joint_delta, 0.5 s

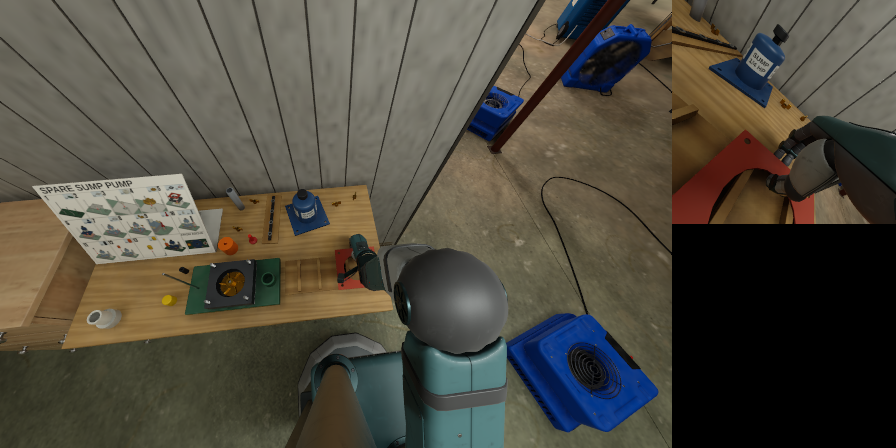R joints -89 44 123 -33 1, 51 521 875, 0 15 -99, 2 99 15, 22, tips 15 28 124, 24 65 125, 7 65 125. Torso joints 703. Base. Head 83 62. Camera -52 237 1635, 6 47 -88, 99 -12 0

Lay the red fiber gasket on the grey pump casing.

R500464513523500485t501509498i500495499m500495499 B500500500
